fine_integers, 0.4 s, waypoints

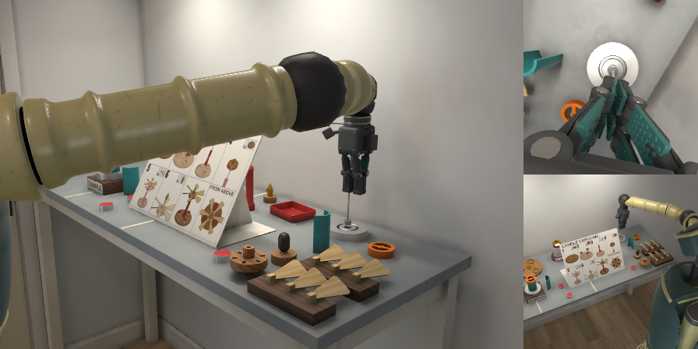R 954 -13 988, 0 0 -100, 96 27 0, 3. Camera 117 -923 1317, 52 82 -24, 85 -53 0
95389,-1259,98797,19021,24990,-63,283

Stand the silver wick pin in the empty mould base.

95352,-1284,97702,19020,24986,-58,0
